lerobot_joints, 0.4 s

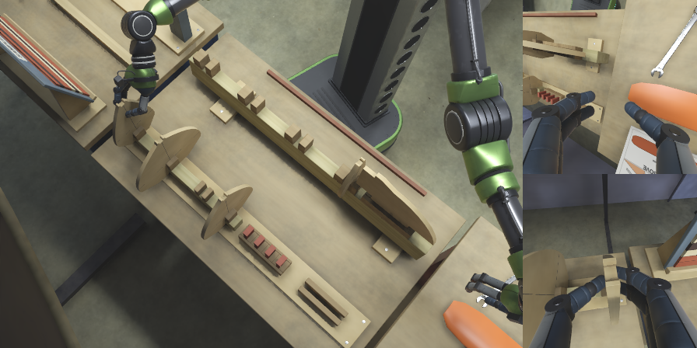R joints -7 28 65 45 -66 60, 760 -64 197, 64 8 -76, 20 -98 7, 6, tips 0 -12 144, 12 11 146, -12 11 146. L joints 71 51 44 -11 -85 -142, 300 816 261, 11 -41 -91, -32 85 -42, 41, tips 0 29 146, 12 -29 147, -12 -29 147. Torso joints 725. Base. Camera 783 665 1424, -18 -29 -94, -84 54 -1
{"right_j1.pos": -7.1, "right_j2.pos": 27.8, "right_j3.pos": 65.3, "right_j4.pos": 44.6, "right_j5.pos": -65.7, "right_j6.pos": 59.9, "right_grip.pos": 5, "right_thumb_x.pos": 0.0, "right_thumb_y.pos": -11.8, "right_thumb_z.pos": 144.2, "right_index_x.pos": 11.5, "right_index_y.pos": 11.4, "right_index_z.pos": 146.0, "right_middle_x.pos": -11.5, "right_middle_y.pos": 11.4, "right_middle_z.pos": 146.1, "left_j1.pos": 71.0, "left_j2.pos": 51.1, "left_j3.pos": 44.3, "left_j4.pos": -11.0, "left_j5.pos": -84.8, "left_j6.pos": -141.6, "left_grip.pos": 33, "left_thumb_x.pos": 0.0, "left_thumb_y.pos": 29.5, "left_thumb_z.pos": 145.7, "left_index_x.pos": 11.5, "left_index_y.pos": -28.7, "left_index_z.pos": 146.9, "left_middle_x.pos": -11.5, "left_middle_y.pos": -28.8, "left_middle_z.pos": 146.8, "t1.pos": 724.6, "forward.pos": 0.0, "left.pos": 0.0, "turn_left.pos": 0.0}

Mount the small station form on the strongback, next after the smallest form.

{"right_j1.pos": -7.3, "right_j2.pos": 28.2, "right_j3.pos": 77.8, "right_j4.pos": 41.2, "right_j5.pos": -74.8, "right_j6.pos": 69.6, "right_grip.pos": 0, "right_thumb_x.pos": 0.0, "right_thumb_y.pos": 7.8, "right_thumb_z.pos": 134.4, "right_index_x.pos": 11.5, "right_index_y.pos": -3.8, "right_index_z.pos": 139.6, "right_middle_x.pos": -11.5, "right_middle_y.pos": -3.9, "right_middle_z.pos": 139.6, "left_j1.pos": 71.0, "left_j2.pos": 51.1, "left_j3.pos": 44.3, "left_j4.pos": -11.0, "left_j5.pos": -84.8, "left_j6.pos": -141.6, "left_grip.pos": 32, "left_thumb_x.pos": 0.0, "left_thumb_y.pos": 29.6, "left_thumb_z.pos": 145.7, "left_index_x.pos": 11.5, "left_index_y.pos": -28.0, "left_index_z.pos": 146.9, "left_middle_x.pos": -11.5, "left_middle_y.pos": -28.1, "left_middle_z.pos": 146.8, "t1.pos": 724.7, "forward.pos": 0.0, "left.pos": 0.0, "turn_left.pos": 0.0}
